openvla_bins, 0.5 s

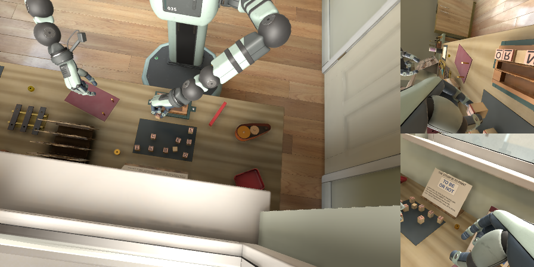R -358 -151 905, 45 29 84, 0 94 -33, 12, tips 13 22 104, 13 57 105, 5 36 62, -8 34 55. L -154 -72 1003, -25 64 72, 93 37 -1, 5, tips 13 -27 104, 13 -52 105, 6 -37 53, -9 -36 47. Base. Camera 1026, 8 -29 -95

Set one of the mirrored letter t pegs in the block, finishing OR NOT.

128 128 128 128 128 128 38 128 128 128 128 128 128 128 128 128 128 128 128 148 113 134 123 148 196 0 128 128 128 128 128 128 128 128 128 128 128 128 128 128 128
